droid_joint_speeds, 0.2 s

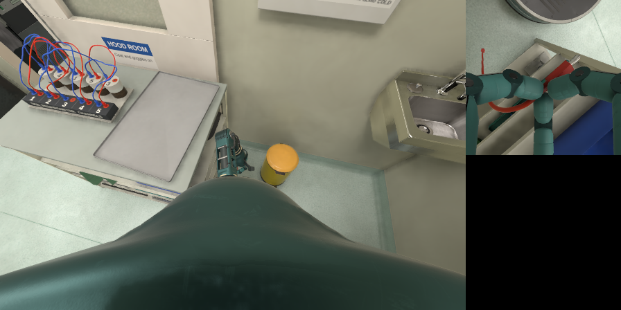R joints -5 17 73 -30 -102 -107, 403 -3 743, -35 14 -93, -16 96 21, 5, tips 0 -9 137, 12 7 134, -9 5 137. Torso joints 688. Base. Head 0 63. Camera 93 0 1563, 45 0 -89, 0 -100 0

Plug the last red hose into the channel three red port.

[0.00, 0.00, 0.00, 0.00, 0.00, 0.00, 1.00, 0.000, 0.000, 0.000, 0.000, 0.000, 0.000, 0.000, 0.000, 0.000, 0.000, 0.000, 0.000, 0.00, 0.00, 0.00]
